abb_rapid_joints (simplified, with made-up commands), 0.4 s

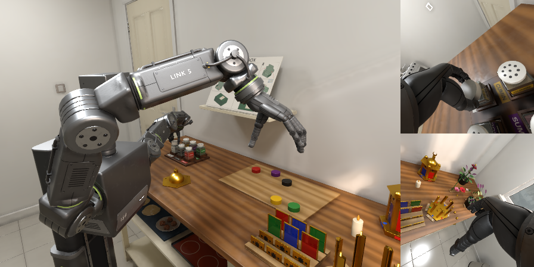R joints 151 15 -130 65 126 -73 36, 568 -108 1299, 0 0 -100, 100 0 0, 81, tips 13 -10 103, 18 89 104, 3 90 105, -11 90 102, -24 88 86. L joints 40 105 -108 25 120 -68 79, -67 851 954, 0 -1 -100, 93 -37 0, 42, tips 13 -11 105, 20 -66 105, 5 -66 105, -8 -34 55, -18 -33 50. Torso joints 671. Base. Camera 570 -663 1491, -28 92 -29, 96 28 -5
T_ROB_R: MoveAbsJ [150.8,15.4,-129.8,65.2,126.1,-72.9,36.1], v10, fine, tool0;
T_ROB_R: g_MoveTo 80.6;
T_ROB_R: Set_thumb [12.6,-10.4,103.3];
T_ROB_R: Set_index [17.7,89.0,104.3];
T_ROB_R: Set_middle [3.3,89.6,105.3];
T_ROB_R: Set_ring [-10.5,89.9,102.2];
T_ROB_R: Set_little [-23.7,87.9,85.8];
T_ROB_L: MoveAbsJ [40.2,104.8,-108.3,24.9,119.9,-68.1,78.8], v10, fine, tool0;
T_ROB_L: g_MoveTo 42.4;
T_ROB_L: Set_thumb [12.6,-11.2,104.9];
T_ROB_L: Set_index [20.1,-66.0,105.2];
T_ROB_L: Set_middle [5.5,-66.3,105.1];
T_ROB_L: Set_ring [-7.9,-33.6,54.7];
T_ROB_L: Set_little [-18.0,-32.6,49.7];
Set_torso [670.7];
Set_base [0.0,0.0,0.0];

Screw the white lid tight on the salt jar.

T_ROB_L: MoveAbsJ [39.9,105.0,-108.3,25.1,120.5,-67.8,78.6], v10, fine, tool0;
T_ROB_L: g_MoveTo 26.1;
T_ROB_L: Set_thumb [13.7,-24.0,102.6];
T_ROB_L: Set_index [18.9,-59.0,104.2];
T_ROB_L: Set_middle [5.5,-59.8,103.6];
T_ROB_L: Set_ring [-7.9,-33.6,51.7];
T_ROB_L: Set_little [-16.9,-32.6,47.0];
Set_base [0.1,0.0,0.0];
